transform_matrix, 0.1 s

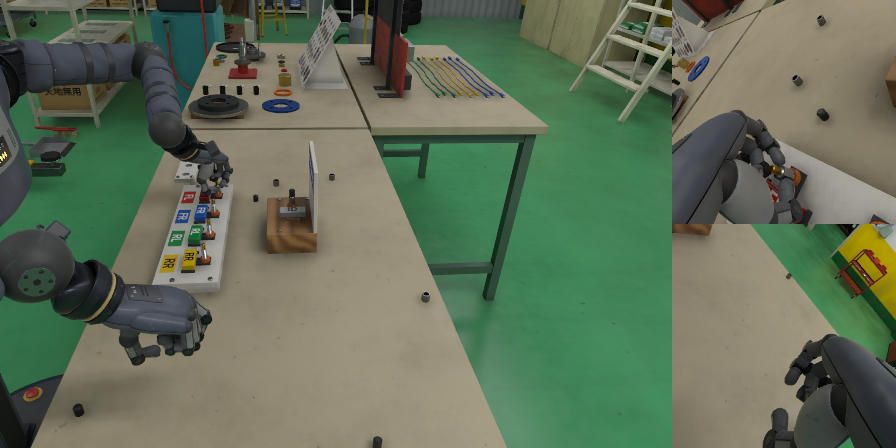R 399 -419 124, 6 1 -100, 96 26 6, 15, tips 17 26 106, 17 68 108, 7 44 74, -10 40 66, -21 39 59. L 477 185 40, 3 4 -100, -68 -73 -5, 6, tips 17 -31 106, 18 -62 108, 6 -43 74, -10 -40 66, -22 -39 60. Base. Camera 475 -926 621, 22 82 -52, 97 -24 3
right matrix: -0.257 0.965 0.061 0.399 0.967 0.256 0.010 -0.419 -0.006 0.062 -0.998 0.124; gripper: 0.015; thumb: 0.017 0.026 0.106; index: 0.017 0.068 0.108; middle: 0.007 0.044 0.074; ring: -0.010 0.040 0.066; little: -0.021 0.039 0.059
left matrix: 0.733 -0.679 0.035 0.477 -0.680 -0.732 0.042 0.185 -0.003 -0.055 -0.999 0.040; gripper: 0.006; thumb: 0.017 -0.031 0.106; index: 0.018 -0.062 0.108; middle: 0.006 -0.043 0.074; ring: -0.010 -0.040 0.066; little: -0.022 -0.039 0.060
base: 0.000 0.000 0.000

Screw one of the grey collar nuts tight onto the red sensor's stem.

right matrix: -0.257 0.965 0.061 0.399 0.966 0.256 0.010 -0.419 -0.006 0.062 -0.998 0.124; gripper: 0.014; thumb: 0.017 0.025 0.107; index: 0.018 0.067 0.108; middle: 0.007 0.043 0.073
left matrix: 0.727 -0.686 0.035 0.477 -0.687 -0.726 0.042 0.185 -0.003 -0.055 -0.999 0.040; gripper: 0.003; thumb: 0.017 -0.033 0.106; index: 0.019 -0.057 0.108; middle: 0.006 -0.043 0.075; ring: -0.010 -0.040 0.065; little: -0.021 -0.039 0.060
